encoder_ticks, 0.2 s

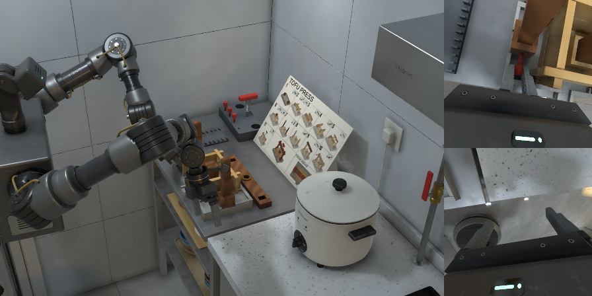R joints 126 17 -131 103 -73 17 151, 547 -266 137, 11 -31 -94, 23 -92 33, 110. L joints 117 8 -130 114 -57 -21 -162, 572 132 56, 55 6 -84, 10 -100 -1, 16. Torso joints 649. Base. Camera 150 -1564 1316, 27 78 -56, 95 -32 0
3480,2243,563,3219,1219,2247,3760,110,3376,2135,564,3350,1399,1808,201,16,649,0,0,2048

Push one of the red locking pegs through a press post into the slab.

3480,2243,563,3218,1219,2247,3760,110,3373,2139,563,3335,1405,1812,184,8,649,0,0,2048
